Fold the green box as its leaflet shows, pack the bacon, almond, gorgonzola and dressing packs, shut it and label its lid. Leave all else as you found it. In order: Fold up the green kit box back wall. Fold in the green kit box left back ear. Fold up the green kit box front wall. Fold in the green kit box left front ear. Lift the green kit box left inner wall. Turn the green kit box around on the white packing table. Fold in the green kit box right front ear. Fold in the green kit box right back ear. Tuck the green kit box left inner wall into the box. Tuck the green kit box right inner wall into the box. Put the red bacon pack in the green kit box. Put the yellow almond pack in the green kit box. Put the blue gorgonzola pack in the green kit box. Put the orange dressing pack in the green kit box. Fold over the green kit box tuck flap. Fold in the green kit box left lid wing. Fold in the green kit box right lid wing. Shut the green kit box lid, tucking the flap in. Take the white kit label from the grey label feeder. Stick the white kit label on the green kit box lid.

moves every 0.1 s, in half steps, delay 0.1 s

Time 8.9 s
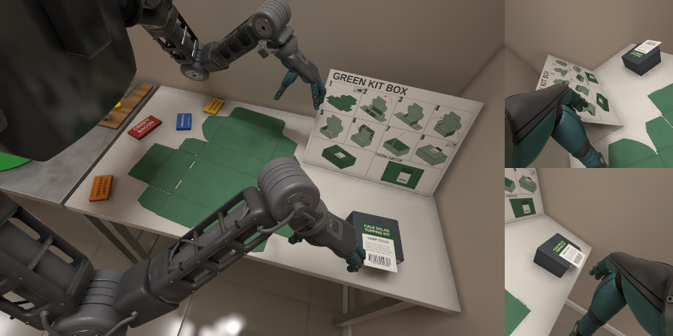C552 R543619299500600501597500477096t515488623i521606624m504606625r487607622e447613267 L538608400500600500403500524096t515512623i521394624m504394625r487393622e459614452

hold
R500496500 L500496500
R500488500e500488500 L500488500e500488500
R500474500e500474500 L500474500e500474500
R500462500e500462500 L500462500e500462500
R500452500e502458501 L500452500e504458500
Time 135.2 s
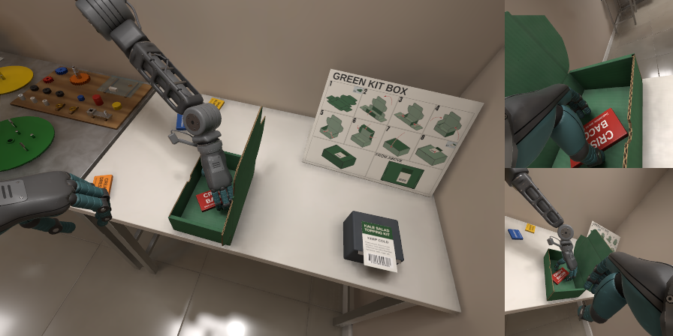C552 R440588297514598511578482560030t515524625i521569625m504570625r488570621e336532235 L482650346500600499457501590067t515494625i521412625m504412625r487412622e413567422

L499380502r500492500
L498422499
hold
L500498500
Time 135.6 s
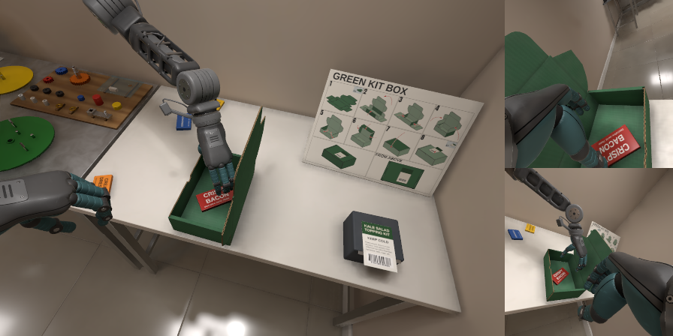C552 R440588297514598511578482560030t515524625i521569625m504570625r488570621e336532235 L482630347500600500457500590085t515503625i521404625m504403625r487403622e412568433

hold
hold
L502500501500498500500
L502496505497494501500
L501492512495490502500e481512502
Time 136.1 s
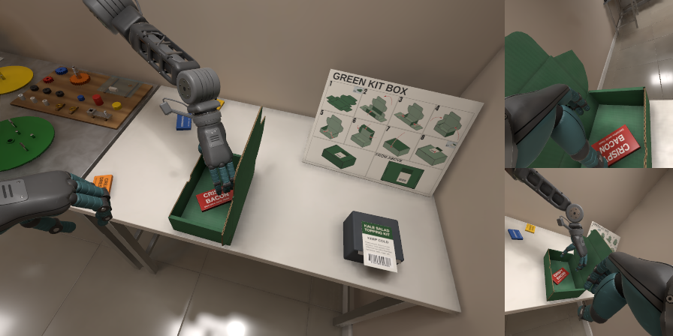C552 R440588297514598511578482560030t515524625i521569625m504570625r488570621e336532235 L483629347500600499456501590085t515503625i521404625m504403625r487403622e412568433

L503490521491486504500e470518503
L505488530488480505500e460520504
L512488548489474504500e453522510
L513488569489468504500e444524514
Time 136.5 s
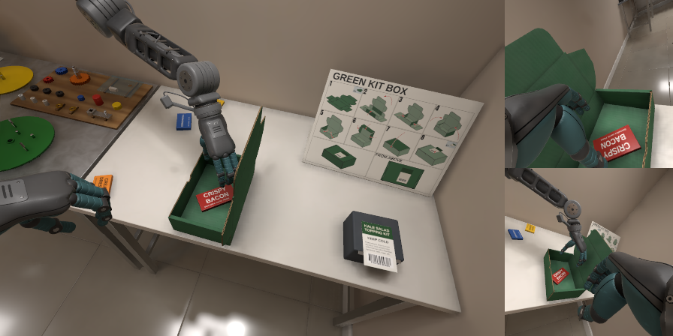C552 R440588297514598511578482560030t515524625i521569625m504570625r488570621e336532235 L484627351498600493445505584085t515503625i521404625m504403625r487403622e407571434

L513492589488464505500e434524516
L513496614491460504500e428522518
L510502637496456504500e422520517
L504508658498452504500e419516520
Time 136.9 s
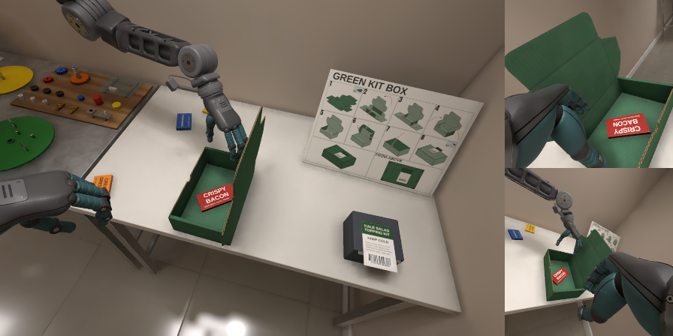C552 R440588297514598511578482560030t515524625i521569625m504570625r488570621e336532235 L486625371498599485425508566085t515503625i521404625m504403625r487403622e394575437

L493510675503452504500e417512519
L480510684507452504500e419506520
L468508685510454503500e421502519
L460506679512458504500e427498517
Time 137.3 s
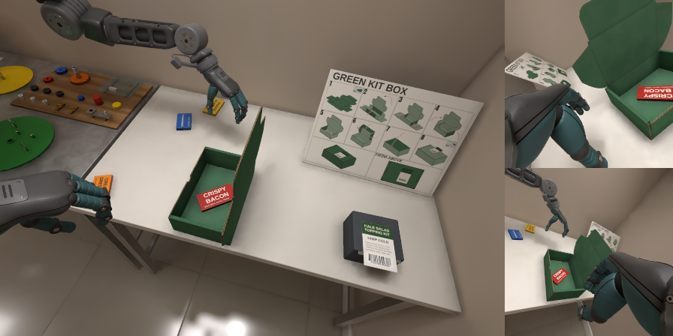C552 R440588297514598511578482560030t515524625i521569625m504570625r488570621e336532235 L484627408500599486407505536085t515503625i521404625m504403625r487403622e377578441

L454502667514462503500e435496514
L452496646514466503500e442494513
L454494618514474503500e454494511
L464494589512480504500e467494508
